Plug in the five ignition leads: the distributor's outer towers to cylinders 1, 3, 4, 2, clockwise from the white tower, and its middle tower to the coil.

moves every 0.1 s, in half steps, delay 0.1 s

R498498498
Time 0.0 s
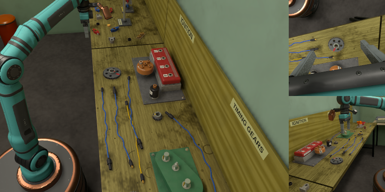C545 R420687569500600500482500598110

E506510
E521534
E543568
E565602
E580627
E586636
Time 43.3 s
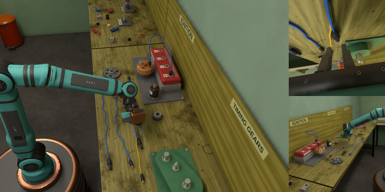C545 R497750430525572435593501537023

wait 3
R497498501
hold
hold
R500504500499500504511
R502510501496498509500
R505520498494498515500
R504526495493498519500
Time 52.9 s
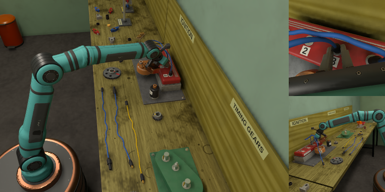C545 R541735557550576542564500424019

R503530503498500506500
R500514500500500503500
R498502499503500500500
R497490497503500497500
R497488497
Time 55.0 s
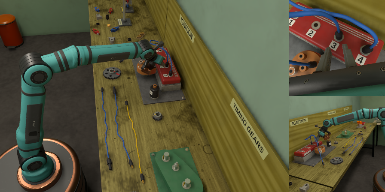C545 R531729551547575545576490436028

R439472493480460489500
R442474500481460488500
R443476507482458487500
R445476513481458487500
R448476521483458487500
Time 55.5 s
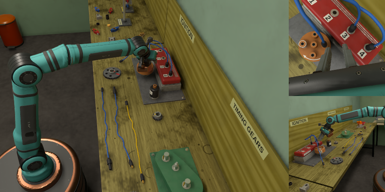C545 R518724549540579547590475464028

R451478526482458488500
R453480530483458487500
R452480533484458486500
R452482537485458487500
R456482542486458486500
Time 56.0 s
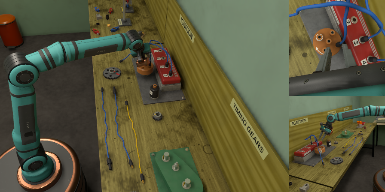C545 R506719555533582548593462501028

R458484547485458487500
R460484550486458486500
R459484550485458486500
R460484554487458487500
R460484555486458486500
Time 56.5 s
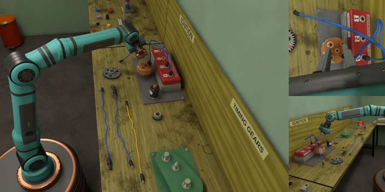C545 R497716565526584547583455534028

R462486557488456487500
R462486556488456486500
R462486556488456486500
R460486556489458485500
R460486556490456487500
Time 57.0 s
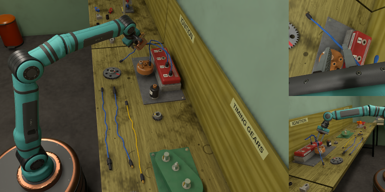C545 R489714578520586546562452562028

R463486555490458488500
R466486552491460487500
R470488544491466489500
R476490532494474492500
R485492520496482495500
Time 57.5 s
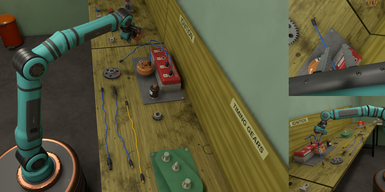C545 R482711590515588544535454581028

R492494507499492498500
hold
hold
R494494506499494498500
R487492517499486496500
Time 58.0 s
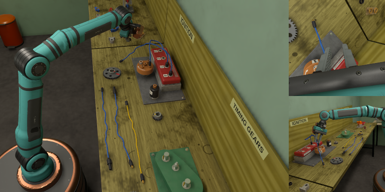C545 R480711593513589544528454585028

R476490531495474491500
R471490542493466490500
R465488550491460488500
R464488553492458487500
R465486552493456487500
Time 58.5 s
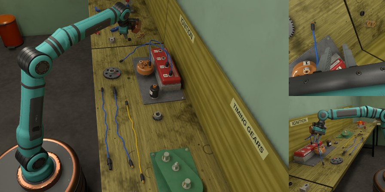C545 R475709601509590542506458590028

R467488549494456486500
R468490546493456488500
R468492544494456487500
R472494539492456488500
R475496537493454488500
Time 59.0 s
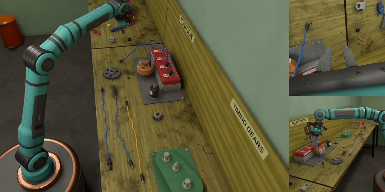C545 R468708612505592539472464589028

R478496532494454487500
R481500529494454489500
R481500526495456488500
R483502523495456490500
R487506518496456489500
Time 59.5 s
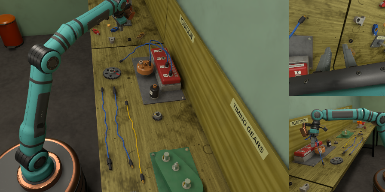C545 R464708618501593535443472577028

R492510512495456488500
R494512506494456489500
R499514501495454488500
R502518496495454491500
R507522488495454489500
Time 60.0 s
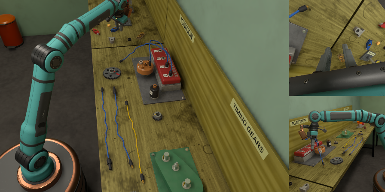C545 R463711621498595531417481552028

R511526480496456489500
R518528473497456488500
R523532465496456491500
R527538460497454490500
R528542456496454491500
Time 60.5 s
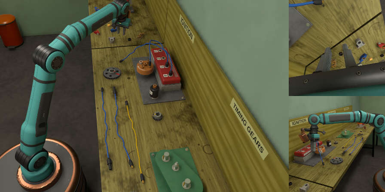C545 R466718617496596527403490521028

R530540454496454491500
R531542454497454490500
R530542457496454490500
R527542457496456490500
R526540460497462492500
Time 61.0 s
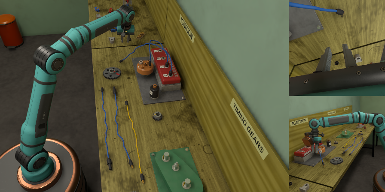C545 R473728608494597522401497487028

R519538469499472494500
R511532480498482498500
R503520490499490498500
hold
hold
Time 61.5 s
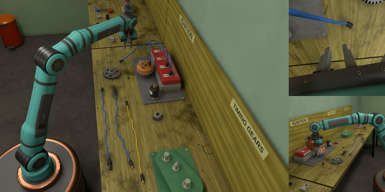C545 R476735603493598520405500470028

R499496497
hold
R499498497500500500503
R492504493501494498500
R483512488501488496500
R478518484502476494500
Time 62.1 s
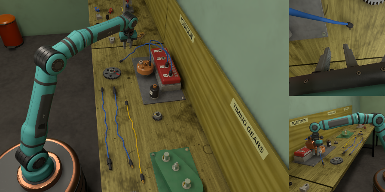C545 R476736603494598520405500469031

R476518485503468491500
R480518486503460488500
R480518486501456487500
R482516488502454488500
R483516489501454487500
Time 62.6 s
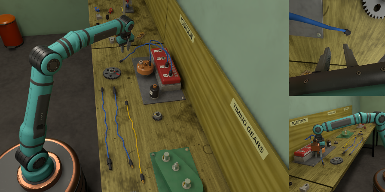C545 R472740600496598520415507447031

R484512491502456487500
R485514490500456487500
R486514489501456487500
R484516488499456487500
R482516486500456487500
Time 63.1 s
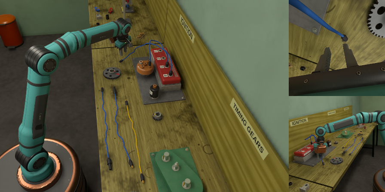C545 R469744598498598520439515422031

R481518486499458488500
R483530487499468491500
R486542489500480496500
R491548495
R497544497
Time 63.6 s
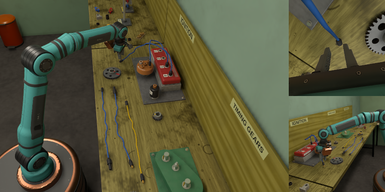C545 R466749596501598519463518409031

R502538499
R504532499
R502522499
hold
hold
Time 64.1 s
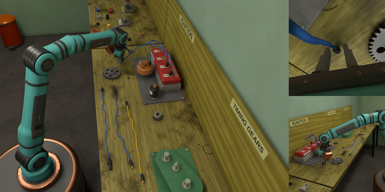C545 R466759596500598519465518408031

hold
R499492498499500498469
hold
R497492499
hold
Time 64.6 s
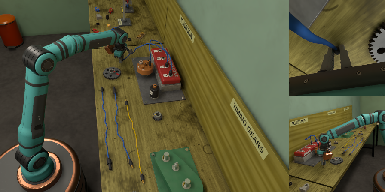C545 R466759596501598519465518408014

hold
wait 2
R499476496502500499500
R502456493504498499500
R509426484507494495500
R517408472509490490500
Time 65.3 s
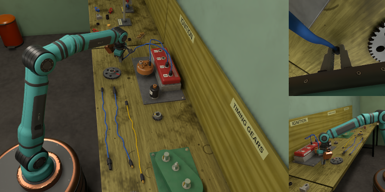C545 R466756596501598520465519408014

R527396458515484482500
R535390448517482475500
R540398441515480468500
R543404438511480464500
R545414438505482460500
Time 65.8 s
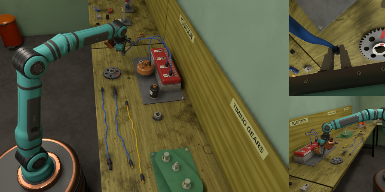C545 R472736587511595530479532408014

R544422439500484457500
R547432442496486456500
R548440446492486456500
R552448452487488458500
R557460457483490460500
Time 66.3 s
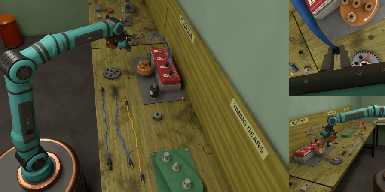C545 R482720575535588533501535406014

R566476464478492463500
R573492470475494464500
R577512483475496469500
R577530495475496474500
R577542502477498478500
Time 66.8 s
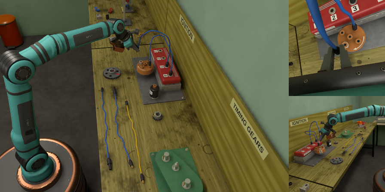C545 R496716568556579523515518403014

R574544506479498482500
R560536504482500485500
R544526504488500490500
R524514500493500493500
hold
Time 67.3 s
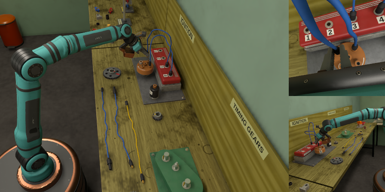C545 R511725569566574512518501402014

hold
hold
R496510499
R498524500
R498532500
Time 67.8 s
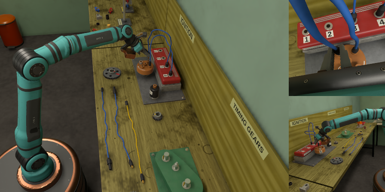C545 R513726569567573511518499402014

R498530498
R496518497
R496510499
R496504497
R499504496
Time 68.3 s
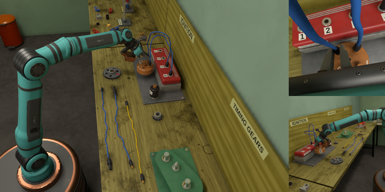C545 R512732569567573511518499402014

R501504496500500502500
R502504498
R502506498
R498504498
R498504498
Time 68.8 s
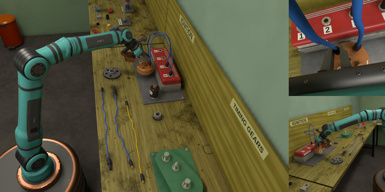C545 R513733569567574511518499402014

hold
hold
hold
R500516498499500504500
R502528498499500506500
R502528498
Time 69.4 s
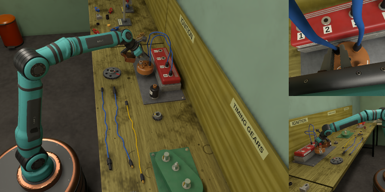C545 R512733569567573511518499402014

R502522498
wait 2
R500512498
R500504498500500502500
R498496498500500500500
R498492498
R498490498
hold
R498490498500500498500
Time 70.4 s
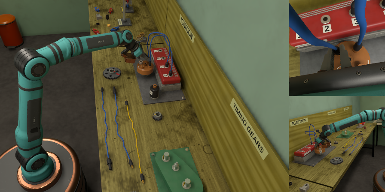C545 R513734569566574511518499402014

hold
hold
R498490498500500498510
R498490498500500498509
hold
hold
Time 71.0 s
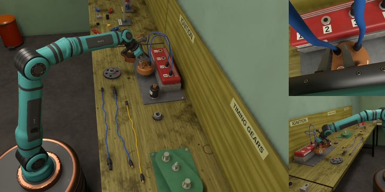C545 R513734569567574511518499402023

hold
hold
R494496497
R483484493504502501500
R468470486510504502500
R455460470522508504500
